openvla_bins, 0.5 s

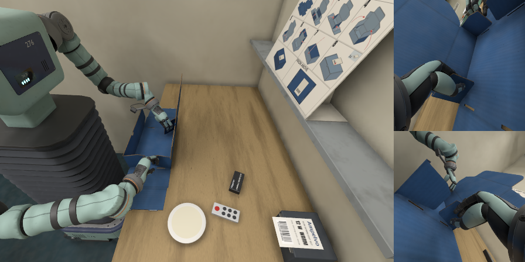R -163 133 663, 26 21 94, 27 -95 14, 12, tips 13 27 105, 18 51 105, 3 52 105. L -143 -11 836, 23 73 65, -73 -32 61, 0, tips 12 -38 102, 15 -47 104, 2 -48 105. Base. Camera 1405, 3 -73 -68

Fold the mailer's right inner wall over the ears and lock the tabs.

116 151 99 134 127 136 68 128 124 128 128 132 128 128 131 128 128 128 128 128 128 128 0 128 128 128 128 128 128 128 128 128 128 128 128
